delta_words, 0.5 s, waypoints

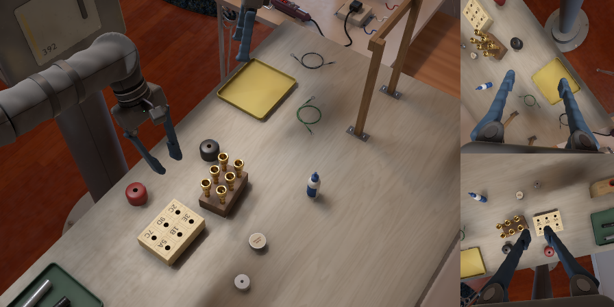R -168 915 643, 26 93 -25, -68 -1 -73, 31. L -9 949 1011, -19 93 -30, -8 29 95, 100. Camera 1161, -3 81 58, 100 4 0

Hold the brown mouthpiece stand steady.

R right 100 down 76 tipnear 15 cw 9 tipright 14 L left 4 down 62 near 41 tipnear 7 ccw 32 tipleft 19
